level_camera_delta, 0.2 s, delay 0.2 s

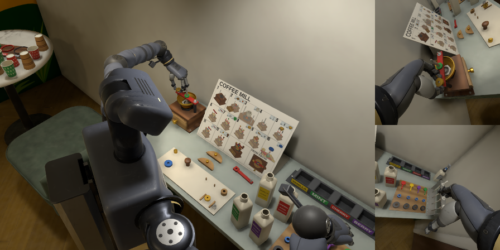R 337 799 385, 0 100 0, 91 0 41, 96, tips 15 -12 123, 21 106 124, 4 106 125, -13 107 122, -28 104 102. L -57 972 1265, 0 100 -1, -89 0 45, 21, tips 15 -28 125, 23 -64 125, 6 -64 125, -10 -43 56, -22 -42 51. Base. Camera 1939, -1 70 72, 100 1 0

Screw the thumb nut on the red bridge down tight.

R500500500 L498501499501421501507t500503500i500496500m500496500r500500501l500500500 B500500500
